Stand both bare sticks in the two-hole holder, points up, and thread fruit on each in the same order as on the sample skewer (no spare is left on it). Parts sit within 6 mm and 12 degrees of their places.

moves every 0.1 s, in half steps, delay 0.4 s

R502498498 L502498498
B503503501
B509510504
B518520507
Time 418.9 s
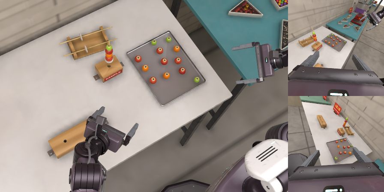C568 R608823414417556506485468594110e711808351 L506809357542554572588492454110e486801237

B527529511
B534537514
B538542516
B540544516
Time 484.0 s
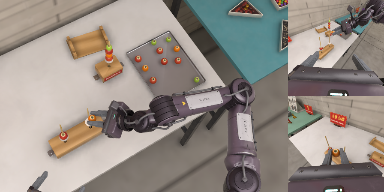C568 R478828359421558521526500597025e596805377 L467809306534555576593492464110e460801184

hold
R504498499
hold
hold
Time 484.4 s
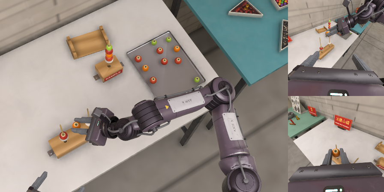C568 R469823353421558520525500597025e585803376 L467809305534554576593492464110e460801184

hold
hold
hold
R504500501
hold
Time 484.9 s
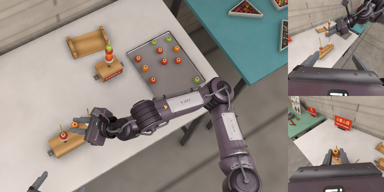C568 R469823353421558520525500597025e585803376 L467809305534554576593492464110e460801184

R504498499
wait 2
R486498504
R471498508
R459500510
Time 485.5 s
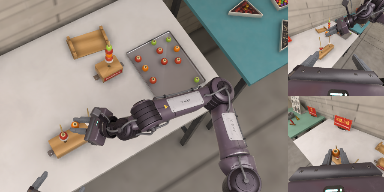C568 R469823353421558520525500597025e585803376 L467809305534554576593492464110e460801184

R455500510
R461504509502500500500
R471512508
R484516504
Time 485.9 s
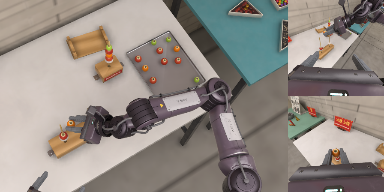C568 R461824355421558520525500597025e581803375 L467809305534554576593492464110e460801184

R498518502
R502520500
R504520499
R504522499
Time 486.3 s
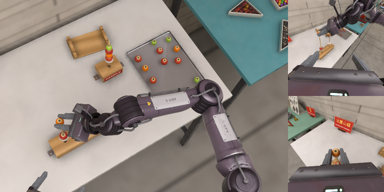C568 R455826357421558521525499597025e576804374 L467809305534554576593492464110e460801184

R502526500
R502532500
R504536501
R504544501
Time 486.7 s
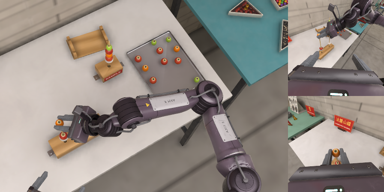C568 R455831357421558521525499597025e577807374 L467809305534554576593492464110e460801184

R502550500
R502554498
R502554500
R502552500
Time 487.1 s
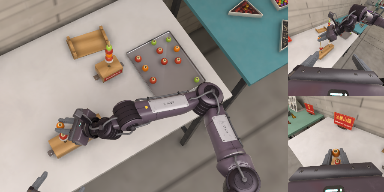C568 R455840357421558521525499597025e579811374 L467809305534554576593492464110e460801184

R504550499
R504538499
R502524500500500500518
R502510500
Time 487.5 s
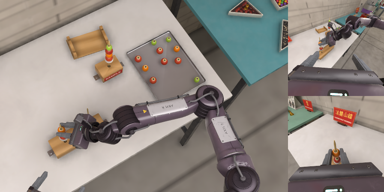C568 R455854357421558521525499597025e581816374 L467809305534554576593492464110e460801184

hold
hold
hold
hold
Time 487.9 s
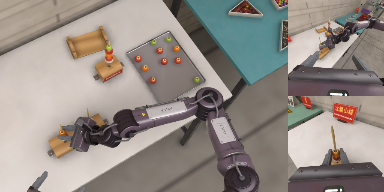C568 R455859357421558521525499597025e581818373 L467809305534554576593492464110e460801184

hold
hold
R520494495
R539490491500500500503
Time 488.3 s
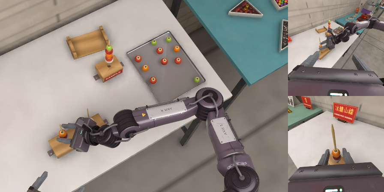C568 R455859357421558521525499597043e581818373 L467809305534554576593492464110e460801184

R547488489
R547486489
R550488495
R557492502
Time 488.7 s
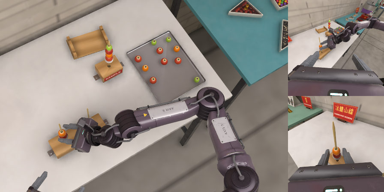C568 R460857356421558521525499597043e585818374 L467809305535554576593492464110e460801184

R570504512500502500500
R582516523
R587522532500508500500
R588526538500518500500
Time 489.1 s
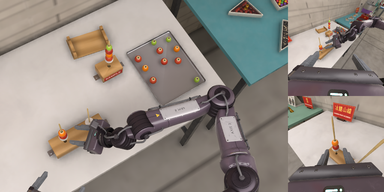C568 R470855355421558521525499597046e594816376 L467809305534554576593492464110e460801184

R589528544500524502500
R590530552500528502500
R591530560500530500500
R590530564500532500500
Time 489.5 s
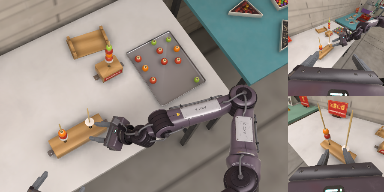C568 R489860362423558527532499595046e614814375 L467809305534554576593492464110e460801184

R586528567500536502500
R580526570500536502500
R579524574502536500500
R577522578502536500500
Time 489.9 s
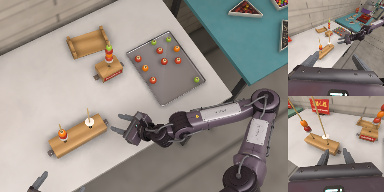C568 R509867375431558543553500585046e631810369 L467809305534554576593492464110e460801184

R574522581500536500500
R572520585500538500500
R567516588500536500500
R563516590500534500500
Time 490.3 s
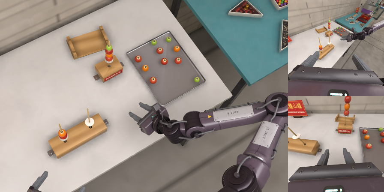C568 R529873394447557563577500564046e639805365 L467809306534555576593492464110e460801184

R559514593502532502500
R555510593502530502500
R547508594500526500500
R541506593500522500500
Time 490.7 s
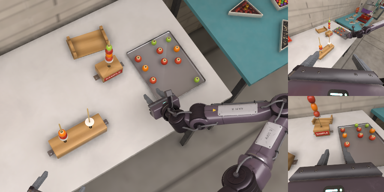C568 R542877411464557574590500544046e641803364 L467809306534555576593492464110e460801184

R530508585500514500500
R520510572500506500500
R511508551
R506508529
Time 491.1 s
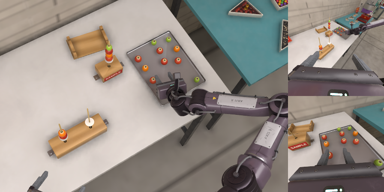C568 R553880433479556580597501525046e639805365 L467809306534555576593492464110e460801184

R502504512
hold
hold
hold
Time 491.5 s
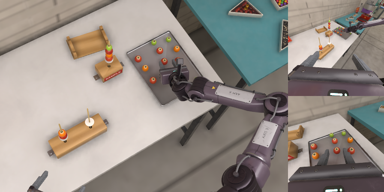C568 R556882446481556580598501522046e637807366 L467809306534555576593492464110e460801184

hold
hold
R499496496
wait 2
R499498496
hold
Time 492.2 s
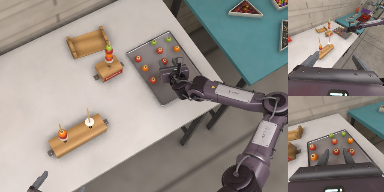C568 R555883446481556580597501522046e637807367 L467809306534555576593492464110e460801184

R500500498
R501508504
R499516510
R498520512
R496522515
R496524515502500500500
